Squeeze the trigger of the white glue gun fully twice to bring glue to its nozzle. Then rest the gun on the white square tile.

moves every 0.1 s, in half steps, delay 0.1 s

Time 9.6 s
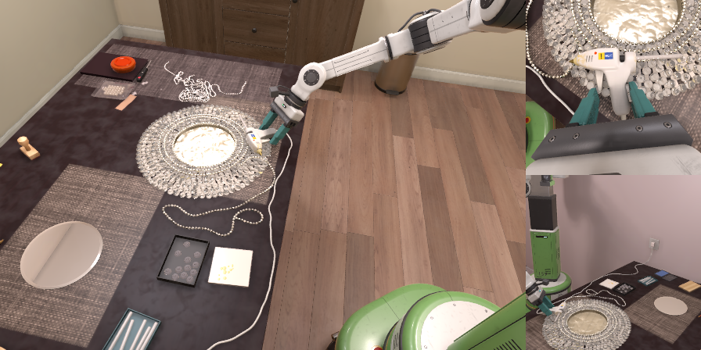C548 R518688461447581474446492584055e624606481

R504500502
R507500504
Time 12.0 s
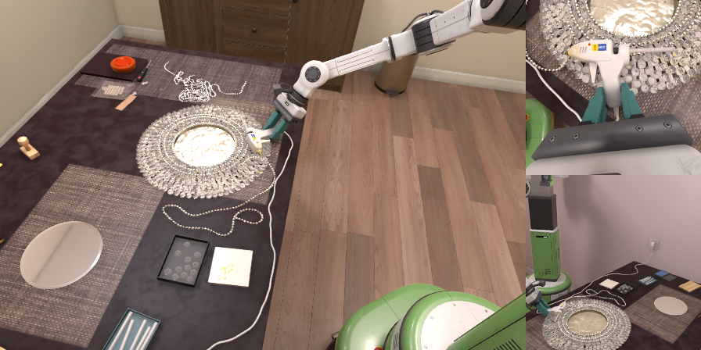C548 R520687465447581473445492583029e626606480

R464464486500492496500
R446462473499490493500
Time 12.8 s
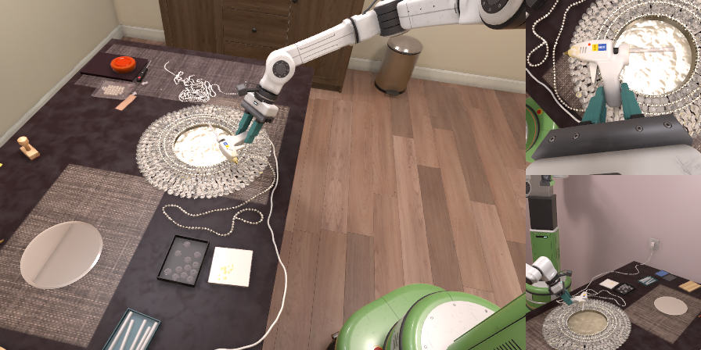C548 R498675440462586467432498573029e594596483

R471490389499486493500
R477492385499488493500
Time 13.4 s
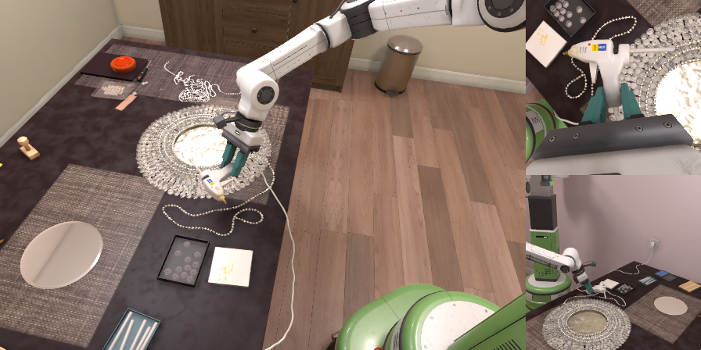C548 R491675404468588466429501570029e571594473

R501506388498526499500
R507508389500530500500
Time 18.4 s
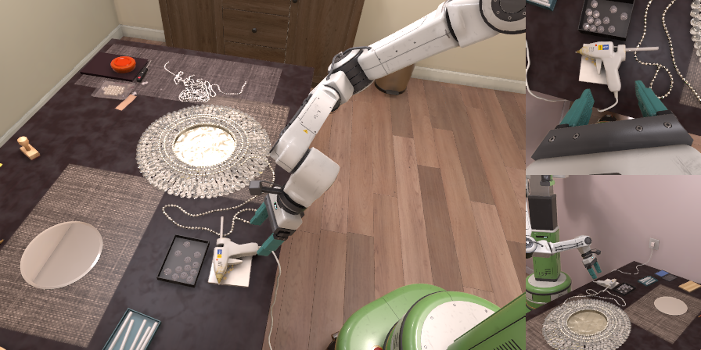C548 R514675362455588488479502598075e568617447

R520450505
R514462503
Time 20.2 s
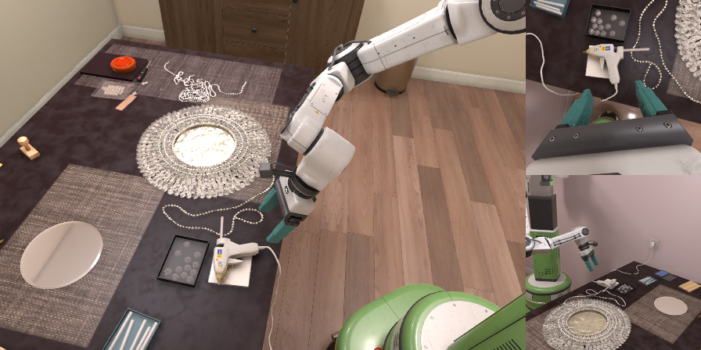C548 R517666363455588489479502598075e567615449

hold
hold
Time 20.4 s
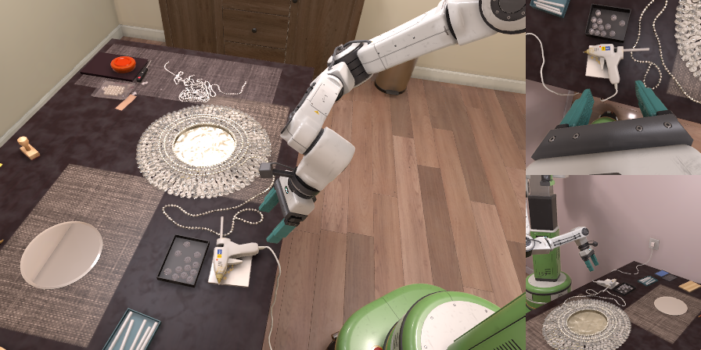C548 R517666363455588489479502598075e567615449

done
